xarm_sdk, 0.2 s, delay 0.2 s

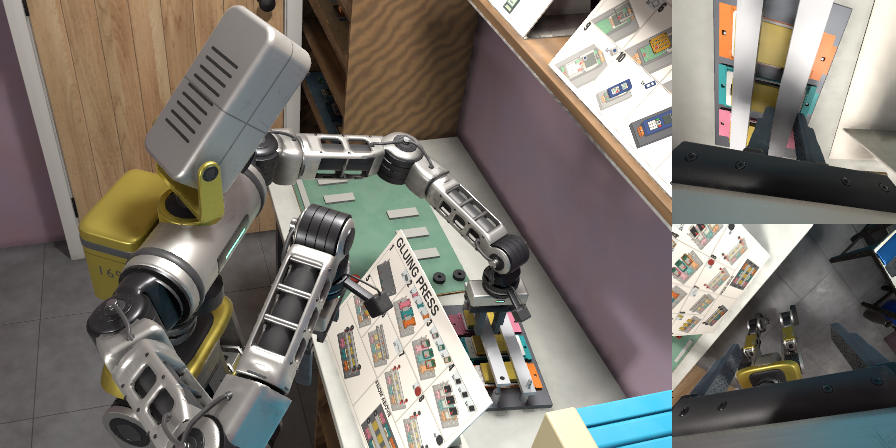R 307 -150 419, 0 0 -100, 0 -100 0, 110. L 542 264 94, 0 0 -100, -91 -41 0, 25. Base. Camera 492 -769 1211, -20 72 -66, 95 31 5
right.set_servo_cartesian([307.2, -150.1, 418.8, 180.0, 0.0, 0.0])
right.set_gripper_position(850)
left.set_servo_cartesian([541.8, 263.5, 94.1, -179.7, 0.1, -65.9])
left.set_gripper_position(197)
base.move(0.0, 0.0, 0.0)

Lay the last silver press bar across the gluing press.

right.set_servo_cartesian([307.0, -150.1, 418.9, 180.0, 0.0, 0.0])
left.set_servo_cartesian([541.7, 263.8, 90.3, -179.9, 0.0, -65.7])
left.set_gripper_position(127)
